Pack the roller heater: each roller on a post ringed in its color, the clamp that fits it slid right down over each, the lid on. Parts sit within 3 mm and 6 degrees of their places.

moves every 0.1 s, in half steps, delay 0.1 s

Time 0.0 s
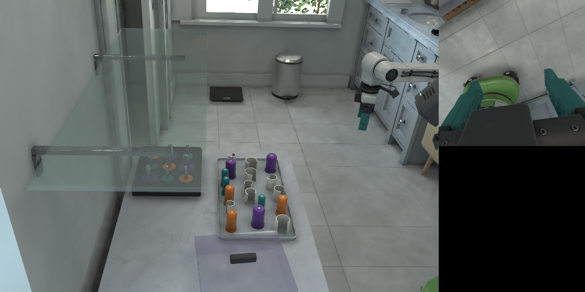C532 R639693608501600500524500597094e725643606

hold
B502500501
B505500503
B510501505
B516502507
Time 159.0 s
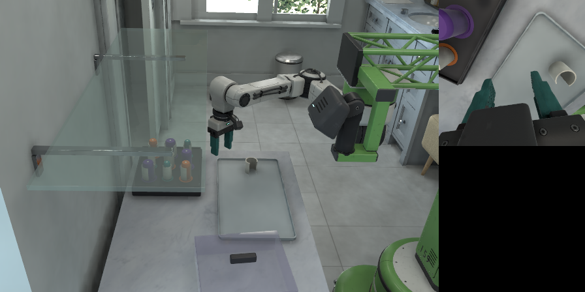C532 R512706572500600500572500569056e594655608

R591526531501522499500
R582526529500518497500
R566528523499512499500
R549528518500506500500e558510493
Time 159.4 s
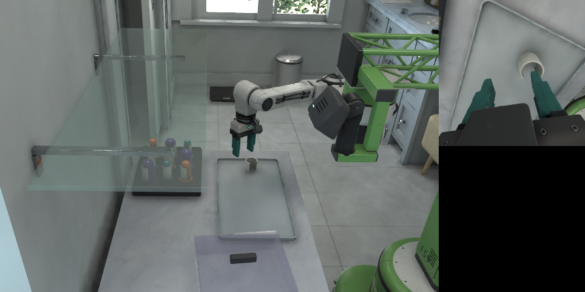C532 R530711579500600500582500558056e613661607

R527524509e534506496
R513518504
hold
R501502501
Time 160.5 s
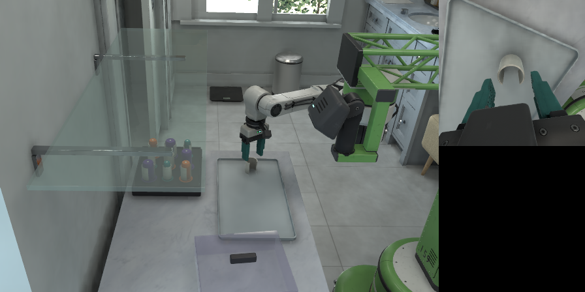C532 R535716581500600500583500556056e618662606

hold
hold
R500514500
R499530501
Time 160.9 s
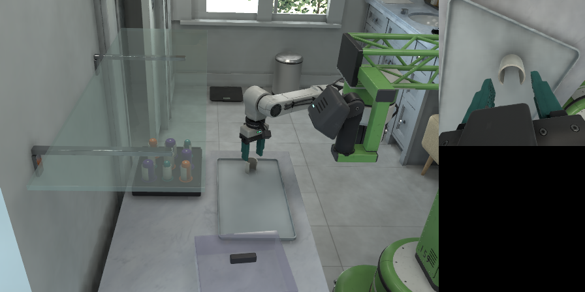C532 R535717581500600500583500556056e618663606

R499538501
R500536500
R500528500
R500516500
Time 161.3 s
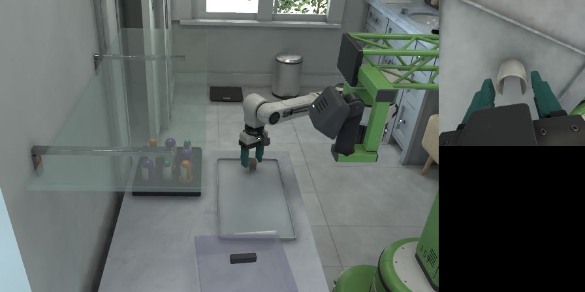C532 R535725581500600500583500556056e618668605

R500508500
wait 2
R500498500500500500460
R500498500500500500460
R500498500500500500460
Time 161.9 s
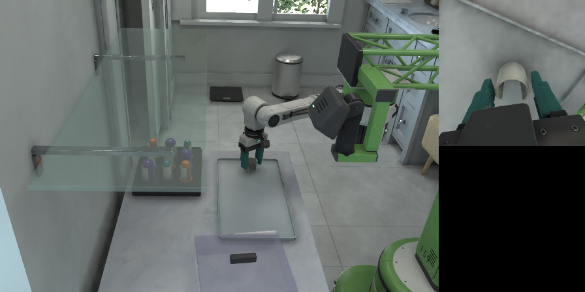C532 R535726581500600500583500556056e618668605

hold
R500500500500500500460
R501500499500500500490
R499496499500500500490
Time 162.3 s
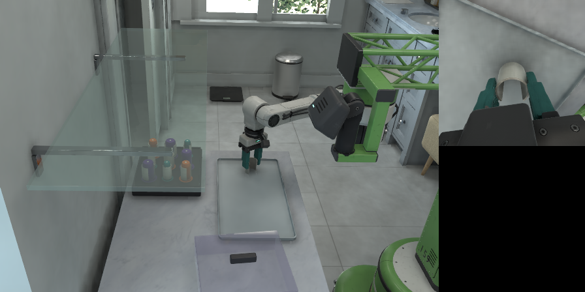C532 R535726581500600500583500556043e618668605

R496480499500500500490
R487460499
R466440496
R440432491e433456514
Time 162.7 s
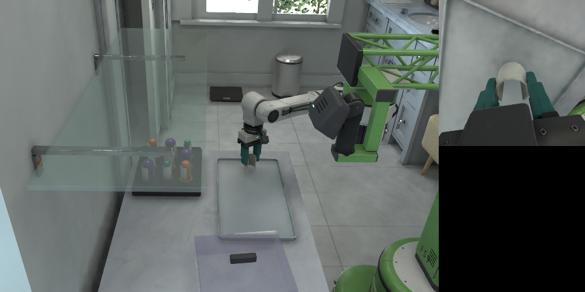C532 R531718580500600500583500556043e614664607

R419436488e408452511
R406446487
R399454486
R396460486
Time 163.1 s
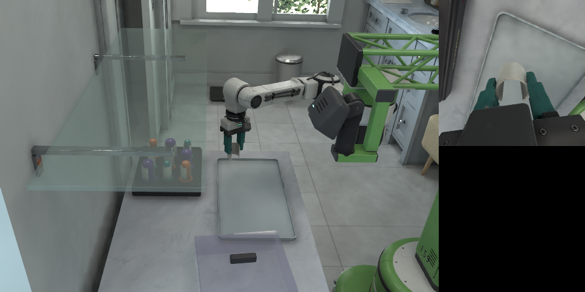C532 R512706577501600500583500556043e593656608

R395462488e397472482
R396462486e400466476
R399462486
R406466487
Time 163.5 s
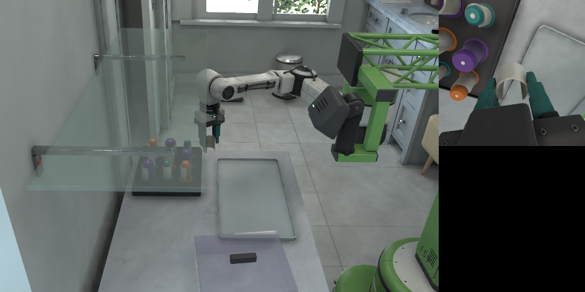C532 R490698574501600500583499556043e571649603

R420476489
R437490491
R460502496
R480510498
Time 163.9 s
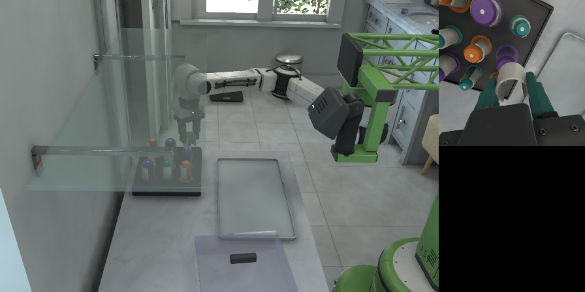C532 R477695573500600500583500556043e559648597

hold
hold
hold
R500500500
R500502500
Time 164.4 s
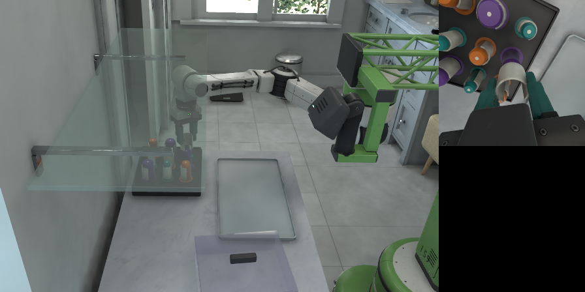C532 R476696572500600500583500556043e558648597

R499514501e500502500
R499528501e500506500
R500540503
R501548501
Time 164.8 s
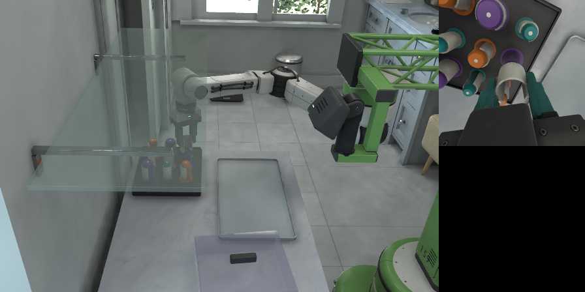C532 R475701573500600500583500556043e558650597

R500558500
R500560500
R500550500
R501534499500500500514
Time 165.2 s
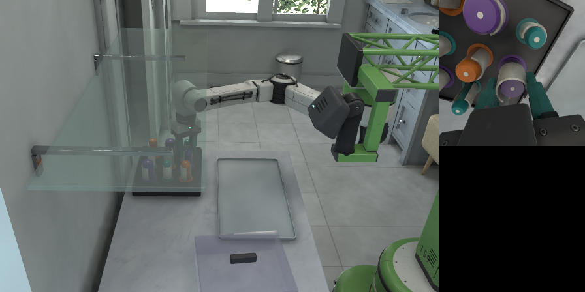C532 R475713573500600500583500556043e559658596

R501518499500500500510
hold
hold
R500494500
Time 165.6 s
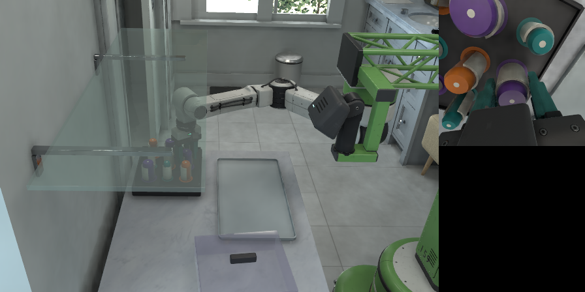C532 R476716573500600500583500556056e559659596

R500478500
R500458500e502472504
R504434493e499460504
R509418478e497452503
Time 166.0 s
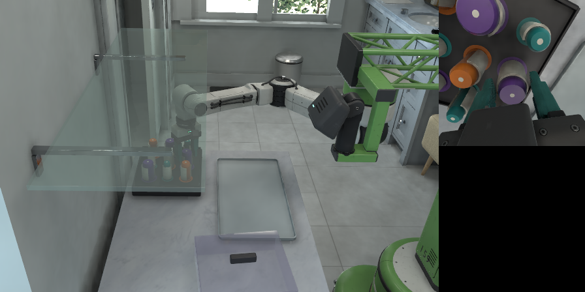C532 R476710573500600500583500556053e559654597

R519428450500496500500e499462501
R529448421500488500500e496474499
R535470405499480499500e494484497
R538486402499474499486
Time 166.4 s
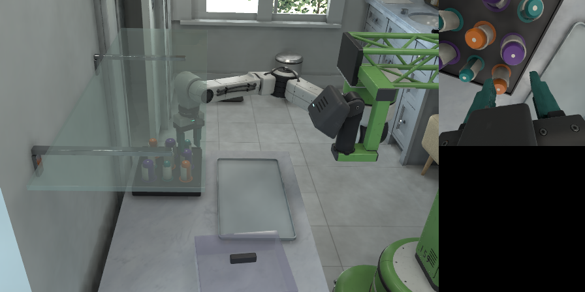C532 R480697560500600500579500561053e558648596

R539494401500470500500
R539498398500470500500
R538498396499470499500e468496482
R538498399499470499500
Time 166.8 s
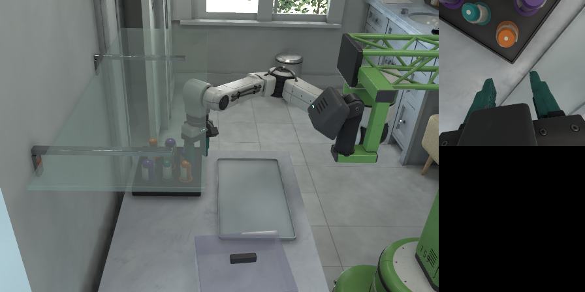C532 R488696539500600500565500576048e553648594

R538498399499470499500
R539498398499470499500
R539500398500470500500
R539498401500470500500e450494457
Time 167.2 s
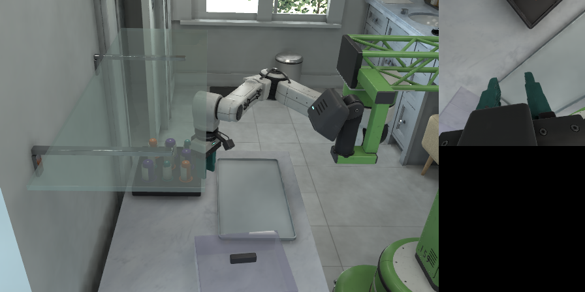C532 R497695517500600500546500589039e544648587

R539498401499470499500e448490453
R538498399499472499500
R538500399500472500500
R538498399500470500500
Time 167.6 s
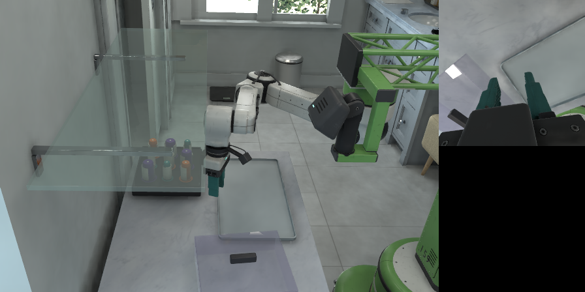C532 R505695496500600500526500597039e532646575

R539498401500470500500
R539498401499470499500
R538498399499470499500e452496416
R537500401499472501500e456490411
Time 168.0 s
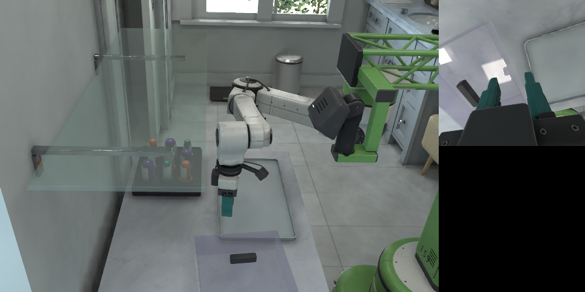C532 R513695475500600500504500600039e521646557

R535504405499476501500
R533512414499480499500
R525522434499488499500
R519530455
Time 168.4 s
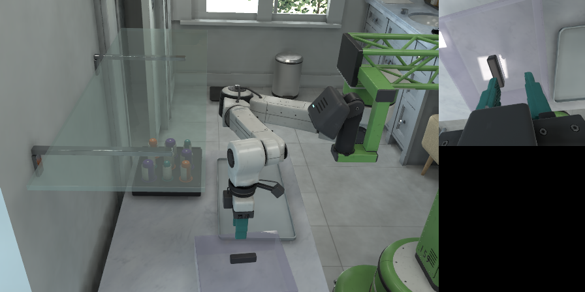C532 R520697455500600500487500599039e514646540

R510528477
R504520490500498500500
R501510499
hold
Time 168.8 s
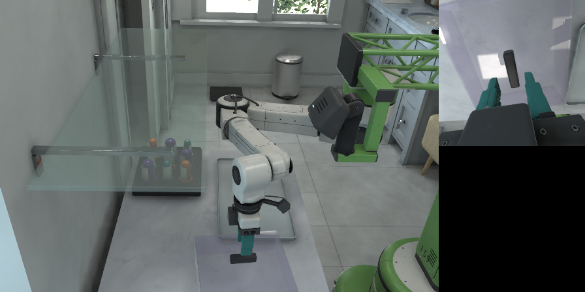C532 R522702451500600500486500599039e513649536

R500500500
hold
R500502500
R499516501
R497532503
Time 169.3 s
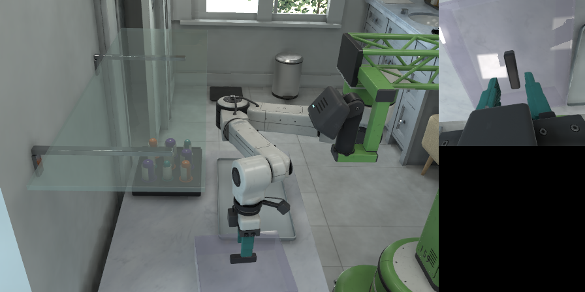C532 R522703451500600500486500599039e513650537

R497542503
R499542501
R500534500e501514501
R500522500
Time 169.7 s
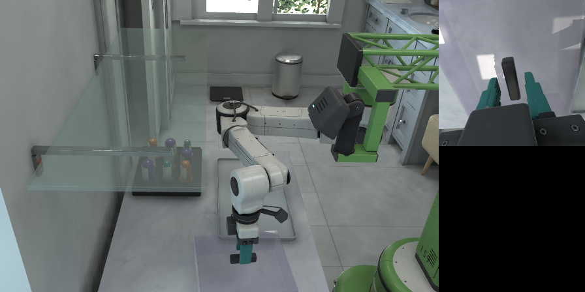C532 R522711451501600500486500599039e514655537

hold
hold
hold
R500500500500500500462
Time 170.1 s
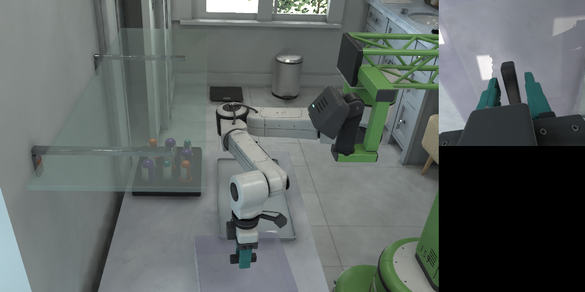C532 R521713451500600500486500599039e514656537

hold
hold
hold
hold
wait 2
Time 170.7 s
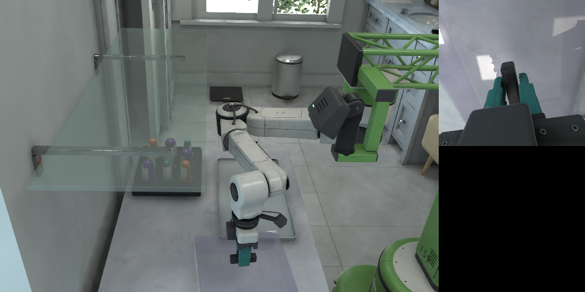C532 R521713451500600500486500599018e514656537

hold
R501488501
R501468501
R497440506500498500500
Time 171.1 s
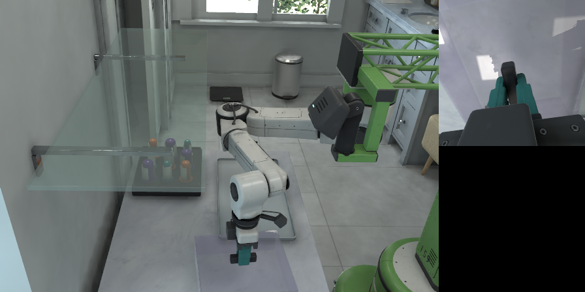C532 R522712451501600500486500599018e514654537

R492414512499494501500
R486402528499488501500
R478404545500478500500
R467418562500470500500e519454556
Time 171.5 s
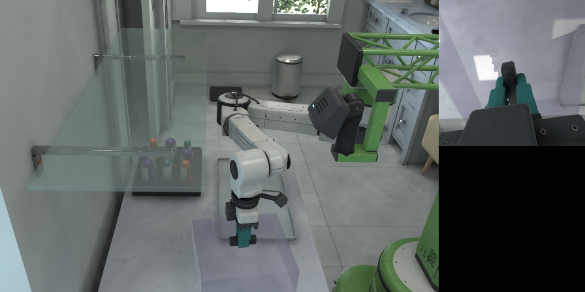C532 R519694455500600499479501598017e515644543

R460440580500466500500e529466572
R453464593501466501500e539460585
R451484598501466501500e545474587
R449492600500466500500e546496583
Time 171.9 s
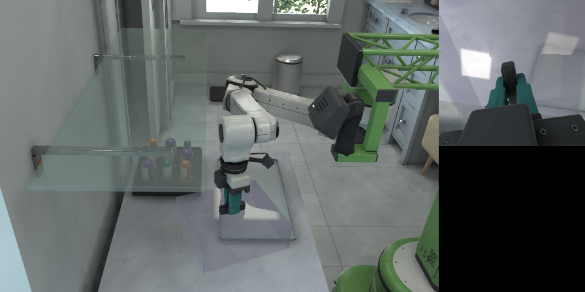C532 R510684473500600500455500589017e523637560

R449498600500464500500e546508574
R448498599501464501500e550486570
R449500600501466501500e549484561
R448498601500466500500e546502556
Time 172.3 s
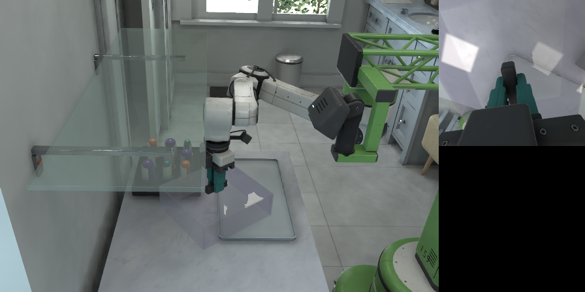C532 R500683494500600500433500574017e533636575

R449498600500464500500e542518549
R449498600501464501500e536514538
R451498598501466501500e537492534
R449498600501466501500e537478531
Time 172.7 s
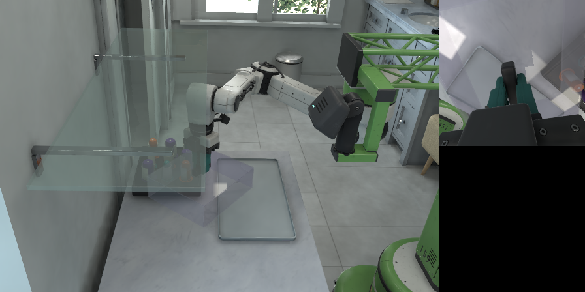C532 R489684515501600500416501554017e541638584

R449496600500464503500e531488526
R448498599500464503500e521506519
R451500598500466500500e513510512
R449498600501466501500e507504507
